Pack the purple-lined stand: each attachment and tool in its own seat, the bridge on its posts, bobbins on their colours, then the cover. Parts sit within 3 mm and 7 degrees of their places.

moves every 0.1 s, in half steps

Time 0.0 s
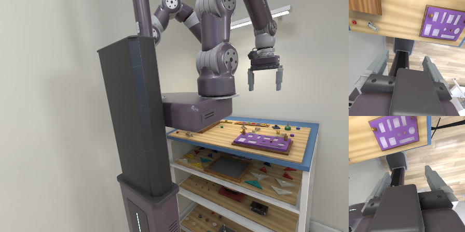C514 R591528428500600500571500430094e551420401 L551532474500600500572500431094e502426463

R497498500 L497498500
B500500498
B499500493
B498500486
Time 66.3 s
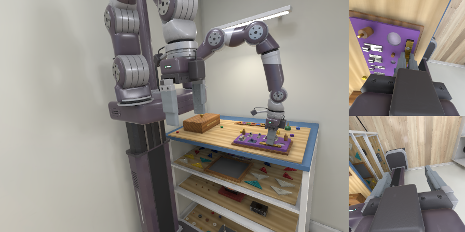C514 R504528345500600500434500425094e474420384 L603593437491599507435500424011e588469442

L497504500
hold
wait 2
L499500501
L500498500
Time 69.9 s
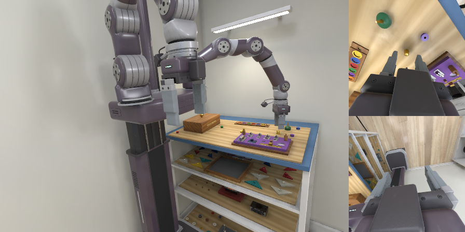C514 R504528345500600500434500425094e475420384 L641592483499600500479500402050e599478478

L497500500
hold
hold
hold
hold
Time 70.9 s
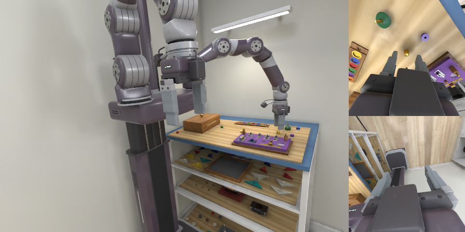C514 R504528345500600500434500425094e475420384 L640592483500600500479500402050e599478478

L497518500500500500483
L497536500
L497542500
L500532500
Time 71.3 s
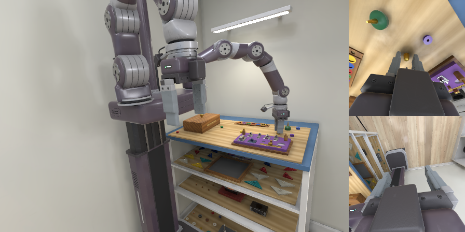C514 R504528345500600500434500425094e475420384 L640598483499600500479500402033e600483478

L497518500
L497504500
hold
L497496500500500500479
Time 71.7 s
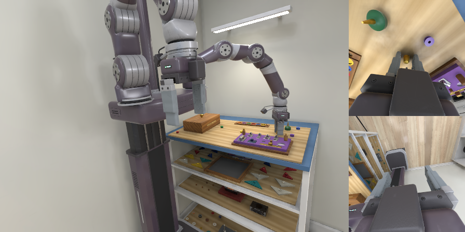C514 R504528345500600500434500425094e474420384 L640601483499600500479500402033e600486478

L497498500
hold
hold
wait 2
L494476495500504500500
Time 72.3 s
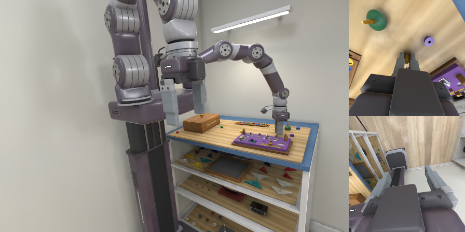C514 R504528345500600500434500425094e475420384 L640601483499600500479500402016e600486478

L485454486500508500500
L466440460500516500500
L443444435500524500500
L431456419500532500500
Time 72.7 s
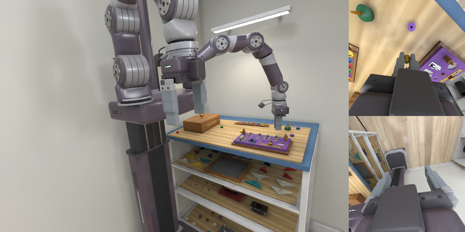C514 R504528345500600500434500425094e475420384 L633589473500600501465501406016e597473473

L423472409499536501500
L421486406500536503500
Re500502500 L423494409499534501500e482472431
L429498417499528501500
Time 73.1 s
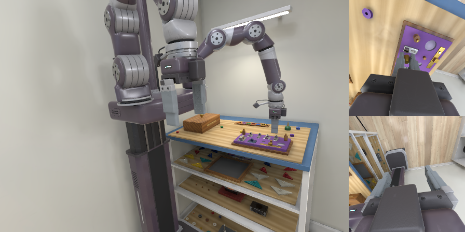C514 R504528344500600500434500425094e475421384 L617587454500600501443501418016e592465460

L437500430499524501500
L454506449499516501500
L471512470499508501500
L487512485
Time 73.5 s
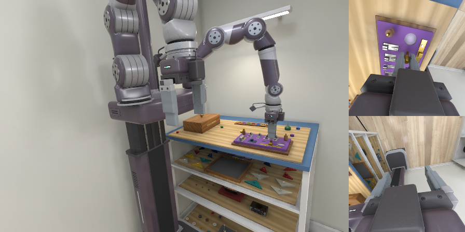C514 R504528344500600500434500425094e474421384 L609589445499600501436500424016e590464451

hold
hold
hold
hold
L497502500
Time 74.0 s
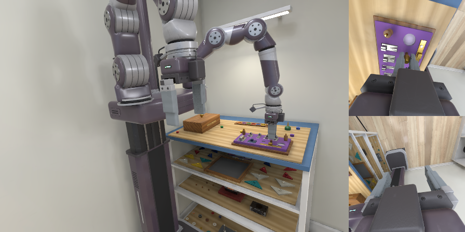C514 R504528345500600500434500425094e474421384 L609589444499600501436500423016e590465450

L499506501501502499500
L499508501
L499506501
L497504500
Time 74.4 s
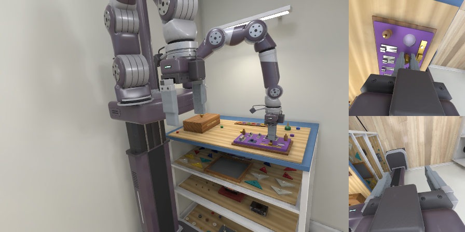C514 R504528344500600500434500425094e474421384 L609591444500600501435501424016e590466450

L497504500
L500506500
L500508500
L499508501
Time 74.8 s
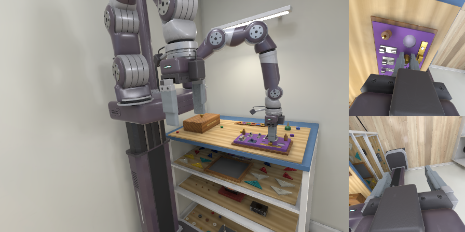C514 R504528344500600500434500425094e474421384 L609592444500600501435501424016e591468449

L497506500
L499504501
L499502501
hold
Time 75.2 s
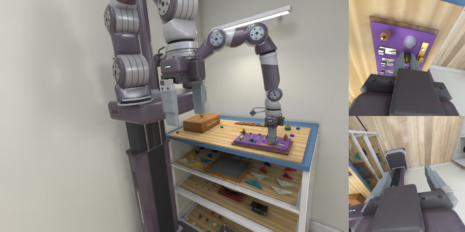C514 R504528344500600500434500425094e474421384 L609594444500600501435501424016e591469449

hold
L497498500
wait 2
L499502501
L499504501500500500510
L497502500500500500509
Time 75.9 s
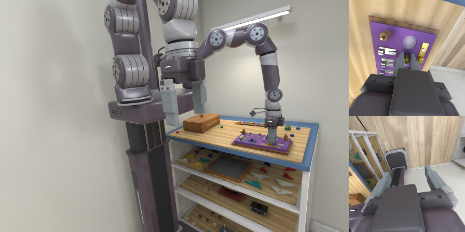C514 R504528344500600500434500425094e474421384 L609594444500600501435501424016e591469449

hold
hold
L499490501
L500468503500504500500
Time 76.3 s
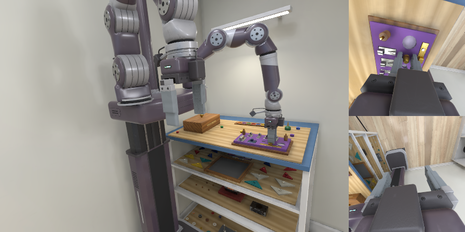C514 R504528344500600500434500425094e474421384 L609594444500600501435501424025e591469449

L512446514501516499500
L535432536503534497500
L556434558506550497531
L576448574508564497500
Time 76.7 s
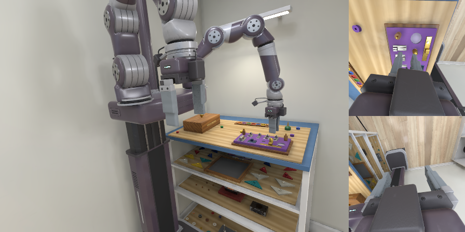C514 R504528344500600500434500425094e474421384 L614583449501600502423502436025e589459455

L588464585511574497500
L591480588511580497500
L592490589514582497500
L591494590516582498500
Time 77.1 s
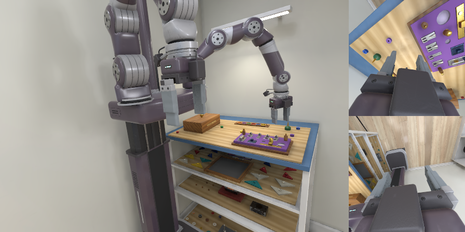C514 R504528345500600500434500425094e474421384 L634577468506600508401507492056e593460466

L591496590517582499500
L592498589517580499500
L588504585516572501500
L577514575513560501500
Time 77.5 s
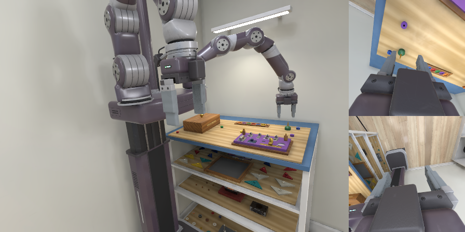C514 R504528345500600500434500425094e474421384 L653577487511599513412503547056e599470476

L560524559511544500500
L538532538507530498500
L518532519506518497500
L504518507
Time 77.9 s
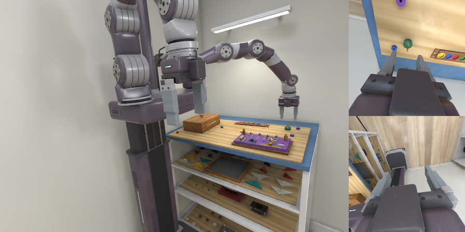C514 R504528345500600500434500425094e474421384 L662583495513598515425500566056e602481480

L500506500501502499500
hold
hold
hold
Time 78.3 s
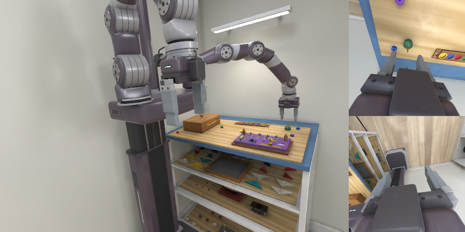C514 R504528345500600500434500425094e474421384 L662585496514598516426500567056e602482480

L496516502500500500492
L494536500
L494550500
L497550500
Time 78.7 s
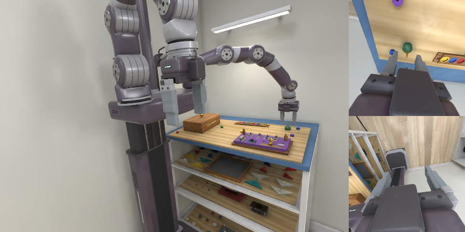C514 R504528345500600500434500425094e474421384 L662591496513598516426499567048e603488480

L497544500
L499532499
L499516499500500497500
hold
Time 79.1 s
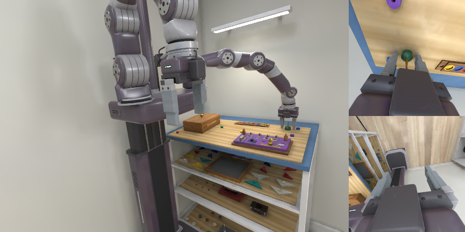C514 R504528345500600500434500425094e474421384 L662599496514598516426500567048e603495480

hold
L497496500500500500478
L497498500
hold
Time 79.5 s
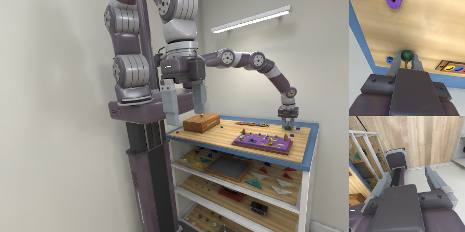C514 R504528345500600500434500425094e474421384 L662599496514598515426500567031e603495480

L497498500
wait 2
L493472496
L487444488
L472422466
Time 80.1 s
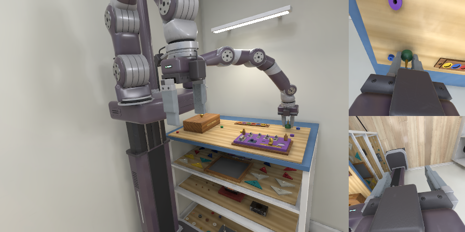C514 R504528345500600500434500425094e474421384 L661594495514598515426500567031e603489480

L451416441500498500500
L434424421
L423440409
L418458401500498503500
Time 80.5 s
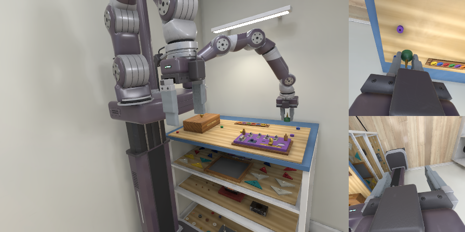C514 R504528345500600500434500425094e474421384 L650579480515598516426501567031e597468470

L416472399
L415484398
L415496398499498501500
L413512397
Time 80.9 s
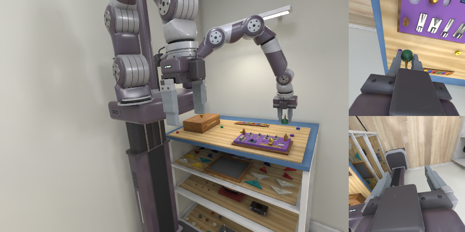C514 R504528345500600500434500425094e474421384 L633575458514598517425500566031e590459456

L419528402500498500500
L431546416
L446556435
L466556460
